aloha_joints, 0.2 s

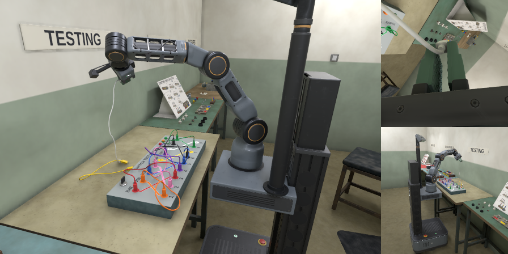R joints -32 28 59 -51 97 -32, 557 139 394, 33 -70 -64, 72 -24 65, 11. Torso joints 434. Base. Camera 35 958 532, 27 -90 -34, -96 -29 2
[-0.556, 0.483, 1.030, -0.882, 1.690, -0.553, 0.12, 0.434, 0.000, 0.000, 0.000]

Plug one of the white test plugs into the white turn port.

[-0.550, 0.447, 0.934, -0.874, 1.779, -0.500, 0.00, 0.434, 0.000, 0.000, 0.000]
